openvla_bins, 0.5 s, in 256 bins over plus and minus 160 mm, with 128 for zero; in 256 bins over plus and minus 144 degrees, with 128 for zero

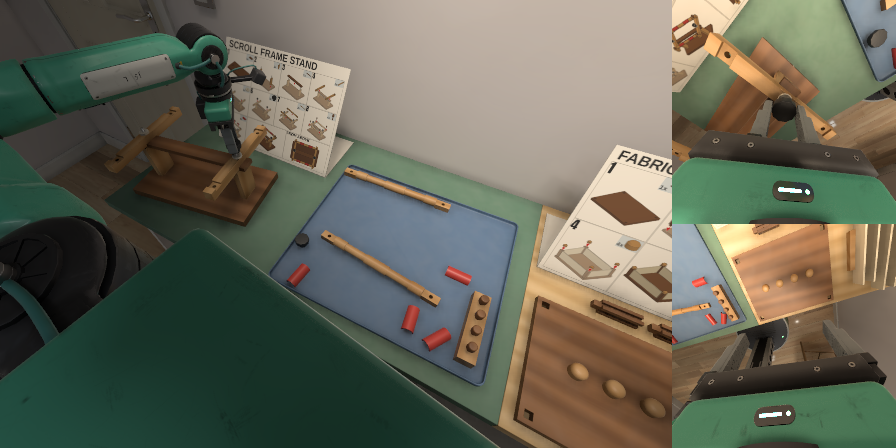R 500 111 251, 0 60 80, 80 47 -36, 110. L -246 -194 723, -1 60 80, 19 79 -59, 34. Base. Head 37 53. Camera 655, 0 -60 -80

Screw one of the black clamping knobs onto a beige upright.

128 128 128 128 128 128 255 128 129 129 128 128 128 0 128 128 128 128 128
